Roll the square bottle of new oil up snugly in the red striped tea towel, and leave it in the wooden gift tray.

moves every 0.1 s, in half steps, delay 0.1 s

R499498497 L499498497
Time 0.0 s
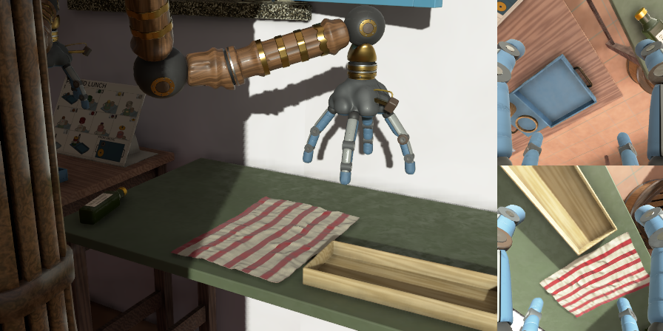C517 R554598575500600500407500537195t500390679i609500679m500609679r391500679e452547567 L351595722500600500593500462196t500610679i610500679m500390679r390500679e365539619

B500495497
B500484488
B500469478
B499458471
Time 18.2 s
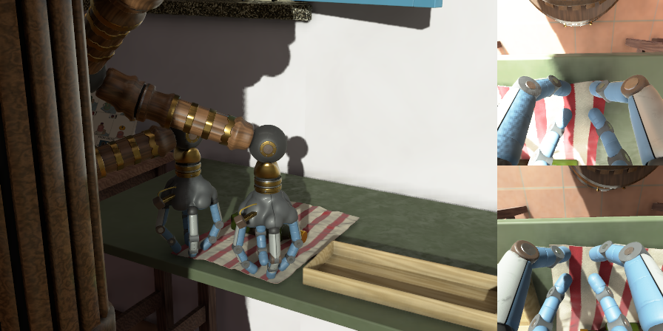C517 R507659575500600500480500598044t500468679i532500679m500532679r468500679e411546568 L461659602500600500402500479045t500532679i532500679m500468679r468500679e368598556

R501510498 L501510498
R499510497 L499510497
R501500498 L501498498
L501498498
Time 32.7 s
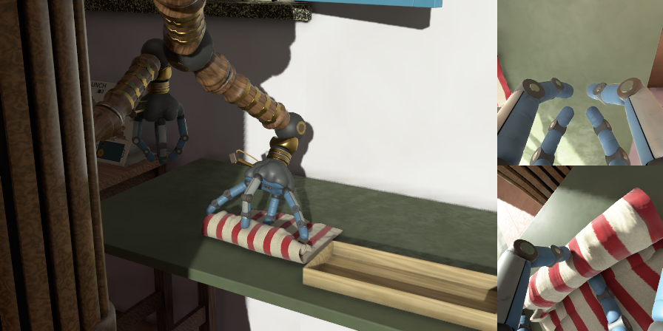C517 R499654618465578448544563565049t500466679i642500660m500534679r356500659e462538594 L436625676500600500402500480035t500527679i527500679m500473679r472500679e397589585

R512488516529500480500t500493500m500507500
R508486512531500479500t500490500m500510500
R499484497531500479500t500489500m500511500e411474489
R488482482529498478500e401472482
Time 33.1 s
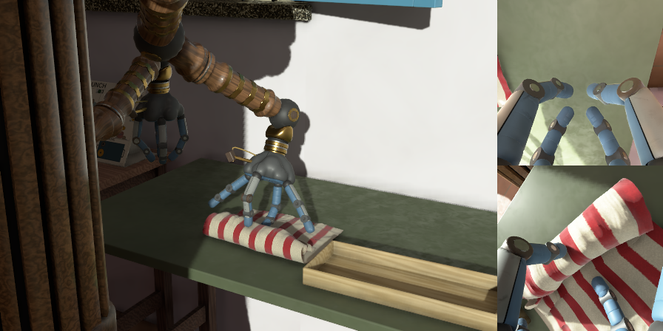C517 R502652623477591467551541576065t500457679i646500657m500542678r354500657e446532594 L436625676500600500402500480035t500527679i527500679m500473679r472500679e397589585

R481488470529500478500
R479498464529500478500
R483510470526500481500
R489518480523500484500t500502500m500499500
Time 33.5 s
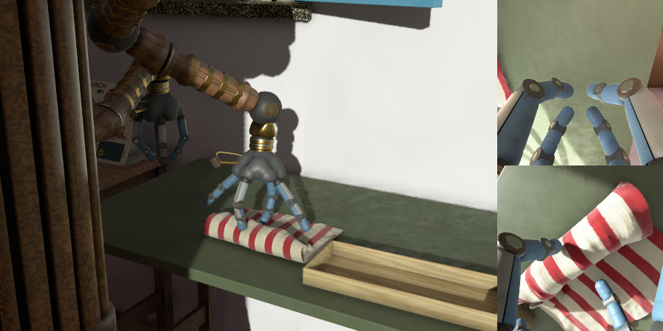C517 R499650619492599489555514582079t500450679i646500657m500549678r354500657e423527588 L435625676500600500402500480035t500527679i527500679m500473679r472500679e398589586

R496516489514500489500t500507500m500493500
R500510496t500511500m500489500
R501504498t500511500m500489500
Rt500511500m500489500
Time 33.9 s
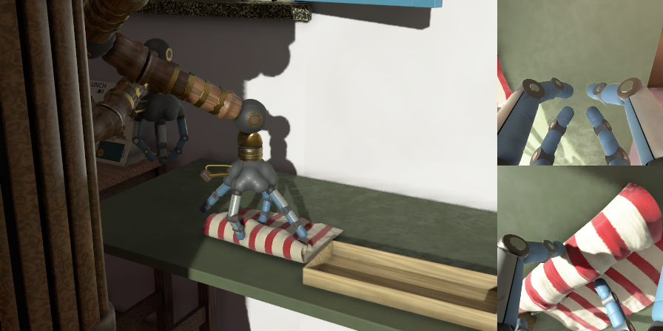C517 R498653617500600500556500583067t500457679i646500657m500544679r354500657e415530582 L436625676500600500402500480035t500527679i527500679m500473679r472500679e398589586

Rt500512500m500489500
Rt500513500m500488500
R501498498497500503500t500512499m500488500
R500500496490500507500t500509496i498500502m500489496r502500502e529494519
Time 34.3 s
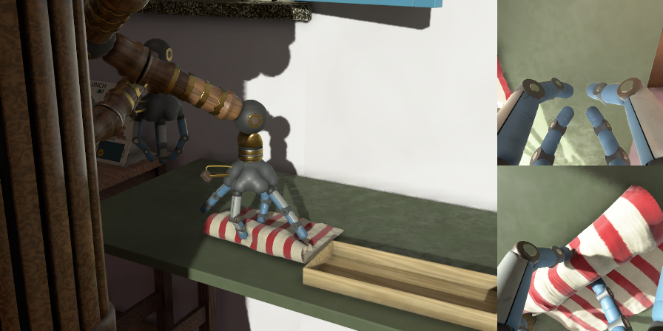C517 R498653616500600499556501583046t500468681i646500657m500533681r354500657e415530582 L436625676500600500402500480035t500527679i527500679m500473679r472500679e398589586

R498502495484500512500t500518491i493500506m500476489r507500506
R497502492479500517500t500525487i493500506m500466482r507500506
R496498489474500519500t500525488i492500506r508500506
R495498487470500519500i492500506m500468484r508500506
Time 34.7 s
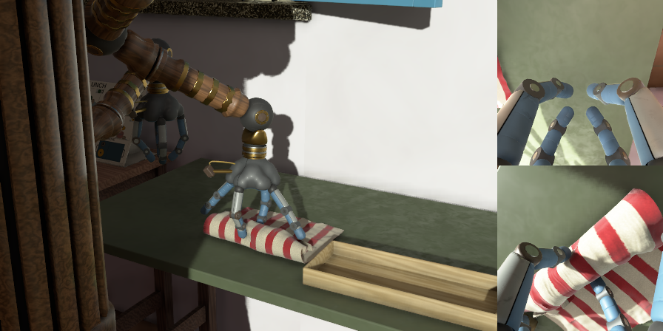C517 R497653616493599489555513582045t500468681i641500662m500533680r359500662e421528586 L436625676500600500402500480035t500527679i527500679m500473679r472500679e398589586

R493498486468500523500i492500506r508500506
R493498486467500525500i492500505r508500505
R495502487465500524500i492500505m500466483r508500505
R494504489465500524500i492500505r508500505e601524519
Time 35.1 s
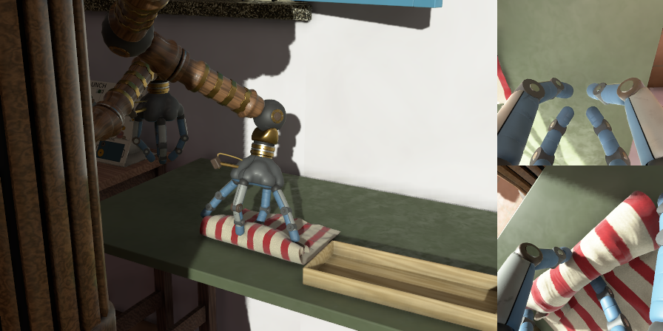C517 R495653613478592468551539576045t500470681i632500669m500534681r369500669e435530592 L436625676500600500402500480035t500527679i527500679m500473679r472500679e397589585

R496506489467500525500i492500505r508500505
R496506489468500523500i492500504r509500505
R498506490471500520500r507500504
R498508490477502516500t500524488
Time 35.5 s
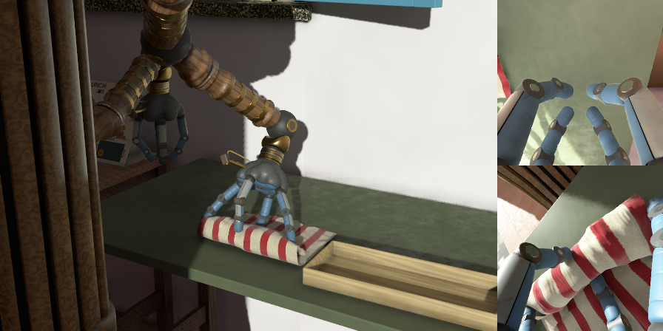C517 R494652612465577446543564564045t500469681i622500675m501533681r373500672e455536594 L436625676500600500402500480035t500527679i527500679m500473679r472500679e397589585

R499504493489502510500t500520490i506500497m499474487r499500500
Rt500511495i516500490m499486494r488500492
R502502501509502500500t500499497i521500486m499501498r481500486
R506502507514502493500t500502498m499498499r483500487
